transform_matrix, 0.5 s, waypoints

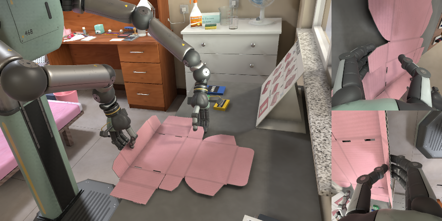R 452 -52 816, 24 5 -97, -97 6 -24, 1, tips 0 -5 145, 23 13 147, 0 13 146, -23 14 146. L 671 136 801, 6 -64 -76, -7 -76 64, 60, tips 0 37 145, 23 -35 147, 0 -41 146, -23 -35 147. Base. Camera 936 -778 1439, -35 80 -49, 93 35 -10
right matrix: -0.046 -0.969 0.244 0.452 -0.997 0.060 0.052 -0.052 -0.065 -0.241 -0.968 0.816; gripper: 0.001; thumb: 0.000 -0.005 0.145; index: 0.023 0.013 0.147; middle: 0.000 0.013 0.146; ring: -0.023 0.014 0.146
left matrix: 0.996 -0.066 0.063 0.671 -0.010 -0.764 -0.645 0.136 0.091 0.641 -0.762 0.801; gripper: 0.060; thumb: 0.000 0.037 0.145; index: 0.023 -0.035 0.147; middle: 0.000 -0.041 0.146; ring: -0.023 -0.035 0.147
base: 0.000 0.000 0.000

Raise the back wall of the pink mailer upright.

right matrix: -0.049 -0.982 0.184 0.478 -0.998 0.057 0.040 -0.047 -0.050 -0.182 -0.982 0.859; gripper: 0.022; thumb: 0.000 -0.021 0.145; index: 0.023 0.023 0.146; middle: 0.000 0.024 0.146; ring: -0.023 0.024 0.146
left matrix: 0.995 -0.071 0.070 0.672 -0.014 -0.794 -0.608 0.140 0.099 0.604 -0.791 0.796; gripper: 0.021; thumb: 0.000 0.012 0.138; index: 0.023 -0.020 0.144; middle: 0.000 -0.022 0.144; ring: -0.023 -0.021 0.144
